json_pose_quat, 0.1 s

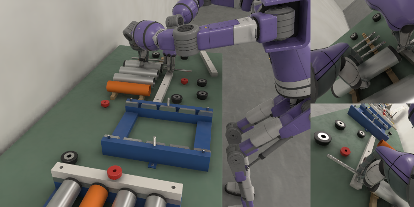R 468 -3 845, 3 0 -100, 1 100 0, 5, tips 15 37 124, 24 57 125, 6 57 125, -10 43 56. L 606 -5 845, 0 0 -100, 2 100 0, 42, tips 14 -17 125, 20 -74 125, 4 -74 126, -13 -74 122. Base. Camera 299 1169 1345, 18 -84 -51, -98 -21 1
{"right": {"position": [0.468, -0.003, 0.845], "rotation": [0.016, 0.007, 1.000, -0.002], "gripper": 0.005, "thumb": [0.015, 0.037, 0.124], "index": [0.024, 0.057, 0.125], "middle": [0.006, 0.057, 0.125], "ring": [-0.010, 0.043, 0.056]}, "left": {"position": [0.606, -0.005, 0.845], "rotation": [0.001, 0.009, 1.000, 0.000], "gripper": 0.042, "thumb": [0.014, -0.017, 0.125], "index": [0.020, -0.074, 0.125], "middle": [0.004, -0.074, 0.126], "ring": [-0.013, -0.074, 0.122]}, "base": [0.000, 0.000, 0.000]}

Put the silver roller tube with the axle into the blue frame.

{"right": {"position": [0.484, -0.003, 0.846], "rotation": [0.018, 0.008, 1.000, -0.002], "gripper": 0.000, "thumb": [0.018, 0.051, 0.119], "index": [0.022, 0.050, 0.122], "middle": [0.006, 0.052, 0.123]}, "left": {"position": [0.606, -0.004, 0.844], "rotation": [0.000, 0.008, 1.000, 0.000], "gripper": 0.027, "thumb": [0.016, -0.041, 0.120], "index": [0.020, -0.062, 0.123], "middle": [0.004, -0.066, 0.124], "ring": [-0.012, -0.071, 0.121]}}
